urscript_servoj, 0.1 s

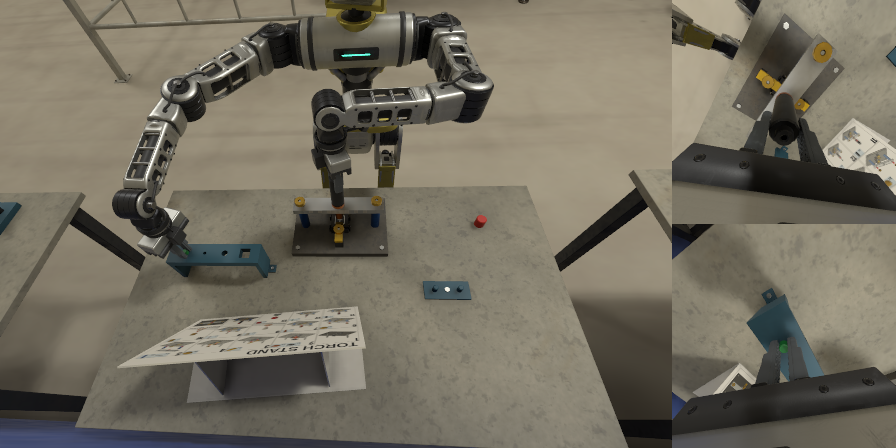R joints 91 44 -108 42 -76 80 101, 558 -456 113, 0 0 -100, -96 26 0, 12. L joints 95 5 -85 84 -85 96 -167, 416 -52 220, 0 0 -100, 92 39 0, 36. Torso joints 466. Base. Camera 915 9 800, -54 -8 -84, -4 100 -7
servoj([1.5944, 0.7748, -1.8806, 0.7280, -1.3348, 1.3900, 1.7674]) # right
rq_move(228) # right
servoj([1.6619, 0.0841, -1.4882, 1.4722, -1.4873, 1.6681, -2.9183]) # left
rq_move(172) # left
set_torso([0.466])
set_base([0.000, 0.000, 0.0000])

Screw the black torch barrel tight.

rq_move(255) # right
servoj([1.6808, 0.0854, -1.5121, 1.4727, -1.4667, 1.6477, -2.7192]) # left
rq_move(138) # left
